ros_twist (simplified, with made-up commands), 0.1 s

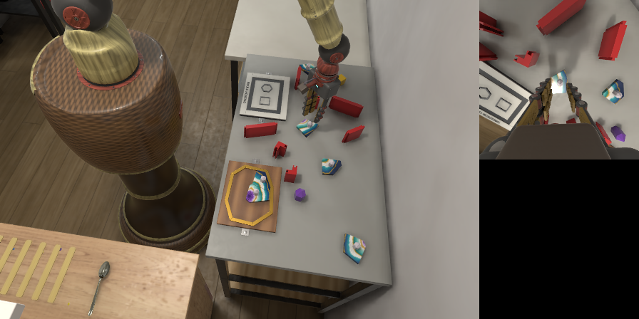R 649 24 927, 0 0 -100, 55 -84 0, 33. Base. Camera 398 -677 1792, 0 51 -86, 100 1 0

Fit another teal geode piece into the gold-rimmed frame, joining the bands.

twist: {linear: {x: -0.010, y: -0.009, z: -0.049}, angular: {x: 0.00, y: 0.00, z: 0.00}}
gripper: {position: 0.033}
cmd_vel: {linear: {x: 0.000, y: 0.000}, angular: {z: 0.00}}
